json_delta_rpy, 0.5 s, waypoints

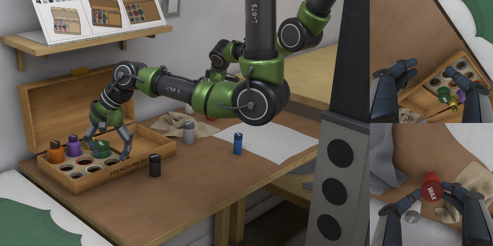R 658 -244 882, 10 10 -99, -71 71 0, 36, tips 0 -27 145, 12 27 147, -12 26 146. L 420 360 952, 3 -4 -100, 70 71 -1, 56, tips 0 37 145, 12 -36 147, -12 -36 147. Base. Camera -589 949 1527, 70 -60 -39, -64 -77 1

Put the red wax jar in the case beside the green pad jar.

{"right": {"position": {"x": -12.3, "y": 17.4, "z": 64.3}, "rotation": {"roll": -0.1, "pitch": -0.1, "yaw": 1.5}, "grip": 0.17, "thumb": {"thumb_x": 0.0, "thumb_y": 14.0, "thumb_z": -4.4}, "index": {"index_x": 0.0, "index_y": -12.7, "index_z": -3.5}, "middle": {"middle_x": 0.0, "middle_y": -11.6, "middle_z": -3.4}}, "left": {"grip": 0.44, "thumb": {"thumb_x": 0.0, "thumb_y": 0.4, "thumb_z": -0.1}, "index": {"index_x": 0.0, "index_y": -0.2, "index_z": -0.1}, "middle": {"middle_x": 0.0, "middle_y": -0.2, "middle_z": -0.1}}}
